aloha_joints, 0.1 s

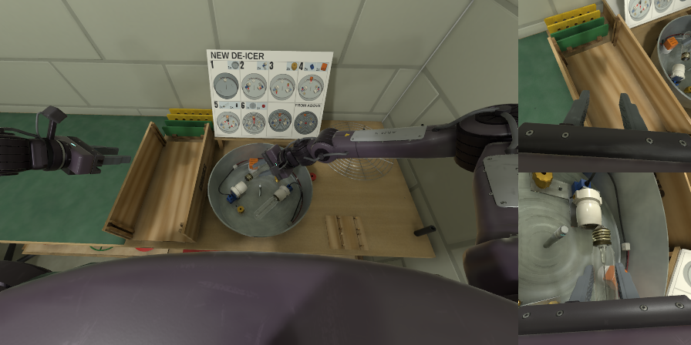R joints 84 32 -123 92 -13 8 -173, 501 15 72, 14 67 -73, 56 56 61, 31. L joints -40 60 54 119 -73 1 -115, 427 403 249, 56 -32 -77, -50 -86 0, 43. Torso joints 851. Base. Camera 123 4 686, 51 1 -86, 3 -100 0
[-0.693, 1.055, 0.938, 2.081, -1.266, 0.021, -2.009, 0.39, 1.459, 0.556, -2.140, 1.600, -0.234, 0.137, -3.012, 0.28, 0.851, 0.000, 0.000, 0.000]

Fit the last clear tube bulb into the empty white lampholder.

[-0.693, 1.055, 0.938, 2.080, -1.266, 0.021, -2.008, 0.39, 1.449, 0.549, -2.141, 1.590, -0.228, 0.135, -3.016, 0.24, 0.851, 0.000, 0.000, 0.000]
